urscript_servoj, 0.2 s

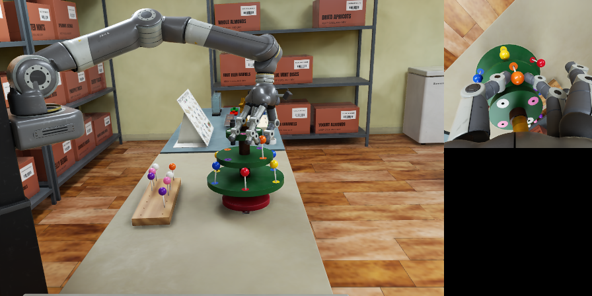R joints 6 68 -58 63 16 91 97, 608 -394 248, -18 -8 -98, -98 -2 18, 24, tips 0 -26 176, 30 100 173, 0 22 179, -30 111 169. Torso joints 859. Base. Camera -308 -1205 580, 65 71 -28, 73 -68 -4
servoj([0.0972, 1.1949, -1.0062, 1.1008, 0.2872, 1.5871, 1.6961])
rq_move(214)
set_thumb([0.000, -0.026, 0.176])
set_index([0.030, 0.100, 0.173])
set_middle([0.000, 0.022, 0.179])
set_ring([-0.030, 0.111, 0.169])
set_torso([0.859])
set_base([0.000, 0.000, 0.0000])

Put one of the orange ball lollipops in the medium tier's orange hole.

servoj([0.0705, 1.1908, -1.0193, 1.1312, 0.3005, 1.5511, 1.7155])
rq_move(208)
set_thumb([0.000, -0.029, 0.176])
set_middle([0.000, 0.024, 0.178])
set_ring([-0.030, 0.111, 0.168])
set_base([0.000, 0.000, 0.0003])
